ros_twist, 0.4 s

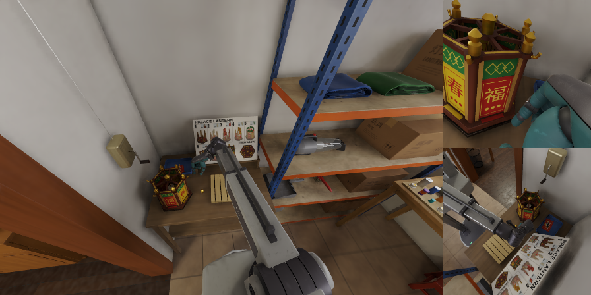R 590 274 131, -38 12 -92, 25 97 3, 11, tips 15 25 122, 15 65 123, 6 36 86, -9 31 78, -18 32 70. Base. Camera 36 166 880, 71 -5 -70, -7 -100 0

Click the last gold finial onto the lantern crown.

twist: {linear: {x: -0.079, y: -0.061, z: -0.146}, angular: {x: 0.03, y: 0.24, z: -0.15}}
gripper: {position: 0.012}
thumb: {thumb_x: 0.000, thumb_y: 0.006, thumb_z: 0.002}
index: {index_x: 0.000, index_y: 0.002, index_z: -0.001}
middle: {middle_x: 0.000, middle_y: 0.000, middle_z: 0.000}
ring: {ring_x: 0.000, ring_y: 0.000, ring_z: 0.000}
little: {little_x: 0.000, little_y: 0.000, little_z: 0.000}
cmd_vel: {linear: {x: 0.000, y: 0.000}, angular: {z: 0.000}}
